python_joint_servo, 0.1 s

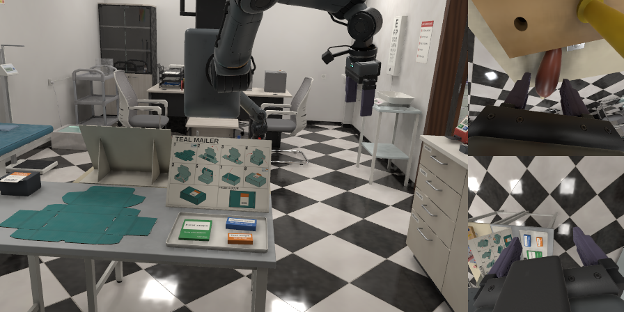R joints 5 126 14 124 -66 42 140, 374 -359 517, 12 19 -97, 2 -98 -19, 94. L joints 17 75 -56 64 -38 -20 131, 315 753 27, 7 41 -91, -85 50 16, 53. Torso joints 557. Base. Camera -84 -1399 681, 12 95 -28, 99 -11 4
right.servo_j([0.082, 2.194, 0.237, 2.158, -1.148, 0.735, 2.441])
right.gripper.move(0.094)
left.servo_j([0.290, 1.307, -0.971, 1.120, -0.668, -0.349, 2.281])
left.gripper.move(0.053)
torso.move(0.557)
base.move(0.000, 0.000, 0.000)

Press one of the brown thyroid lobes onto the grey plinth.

left.servo_j([0.290, 1.299, -0.973, 1.108, -0.662, -0.347, 2.276])
left.gripper.move(0.013)
